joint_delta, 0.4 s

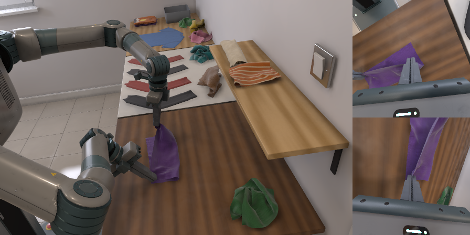R joints 70 29 -108 125 -157 83 16, 545 -70 783, 57 8 -81, 82 0 58, 2. L joints 81 32 -94 95 -91 90 -136, 581 166 855, -17 6 -98, 34 94 0, 2. Torso joints 707. Base. Camera 643 -810 1528, 2 83 -56, 99 -10 -11

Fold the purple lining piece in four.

R499500499499498500500499 L477517484542475477528503 B500500500
